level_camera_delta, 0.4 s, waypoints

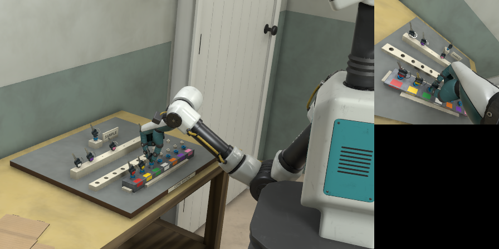R -45 687 1429, 1 100 0, -79 1 62, 0, tips 15 36 124, 16 56 126, 7 45 63, -10 43 56, -22 42 51. Base. Camera 773, 3 38 93, 100 -9 0

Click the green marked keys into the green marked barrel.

R500507500500499500500t501508498i501492497m500500501r500499500l501498501 B500500500
